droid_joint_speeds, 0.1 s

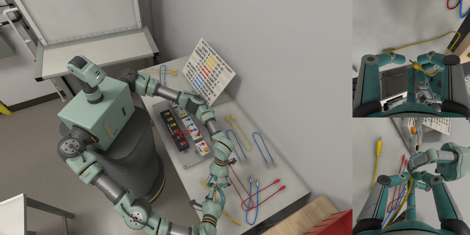R joints 68 17 -58 33 -80 97 91, 643 -52 96, -6 94 -33, 53 31 79, 6, tips 0 -11 145, 9 5 145, -10 6 144. L joints 79 11 -75 63 -123 87 15, 638 -24 78, 14 -38 -91, 98 -11 19, 28, tips 0 22 133, 19 -11 132, -19 -11 132. Torso joints 325. Base. Camera 564 -352 1044, -23 52 -82, 91 41 0

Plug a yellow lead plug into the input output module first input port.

[0.20, 0.12, -0.21, -0.25, -0.11, 0.44, -0.35, 0.85, 0.000, 0.000, 0.000, 0.000, 0.000, 0.000, 0.000, 0.000, 0.000, 0.02, 0.35, -0.05, 0.53, -0.07, 0.12, 0.26, 0.80, 0.000, 0.000, 0.000, 0.000, 0.000, 0.000, 0.000, 0.000, 0.000, 0.000, 0.000, 0.000, 0.00]
